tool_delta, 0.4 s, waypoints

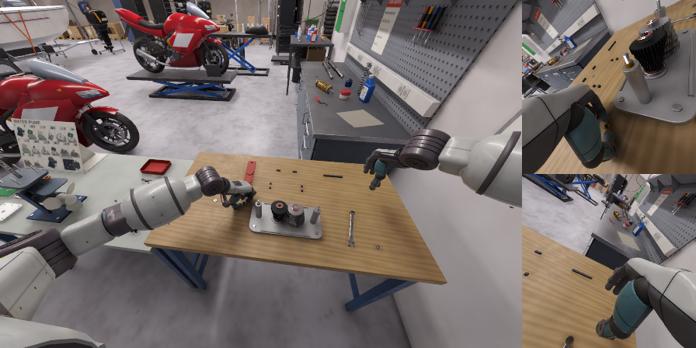R 438 492 484, 1 100 0, 29 -1 96, 68, tips 21 13 153, 34 102 155, 9 102 154. L -81 671 487, 0 100 1, -75 1 -66, 9, tips 24 -37 133, 26 -79 135, 9 -54 93. Base. Camera 670, 0 70 72, 100 0 0

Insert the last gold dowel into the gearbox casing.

R500500500501500499501t500500500i500500500m500500500 L500501502500500500493t500495500i500504500m500500500 B500500500
